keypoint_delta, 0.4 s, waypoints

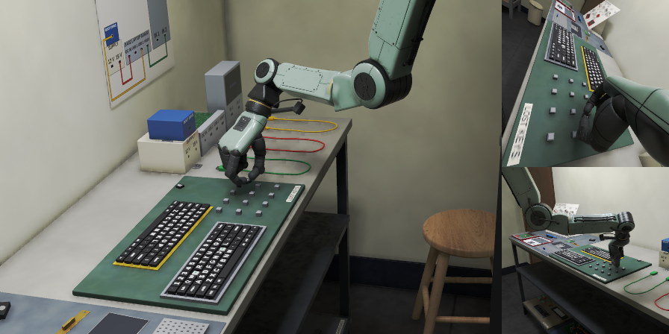R -60 743 1674, 0 100 0, -75 1 -66, 2, tips 22 40 129, 25 69 131, 8 52 78, -13 50 70. Camera 782, -3 39 92, 100 7 0

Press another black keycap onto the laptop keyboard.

R491491444500499488498499510t501506497i501495497m500501499r500502498
